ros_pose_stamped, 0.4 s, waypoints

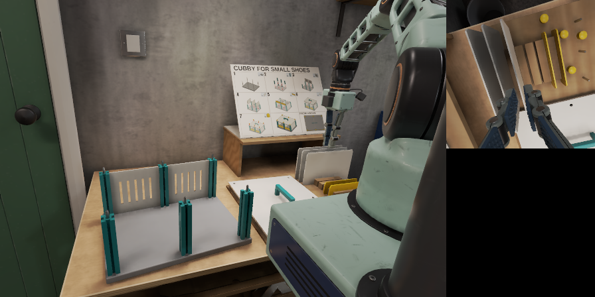R 572 -345 178, 0 1 -100, -100 1 0, 14. Base. Camera -166 328 453, 89 -32 -33, -32 -95 4
pose: {position: {x: 0.5720, y: -0.3452, z: 0.1778}, orientation: {x: -0.702, y: 0.712, z: 0.004, w: 0.004}}
gripper: {position: 0.0140}
base: {forward: 0.0000, left: 0.0000, turn_left: 0.000}

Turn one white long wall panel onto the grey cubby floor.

pose: {position: {x: 0.5729, y: -0.3599, z: 0.1764}, orientation: {x: -0.702, y: 0.712, z: 0.000, w: 0.002}}
base: {forward: 0.0000, left: -0.0001, turn_left: 0.000}
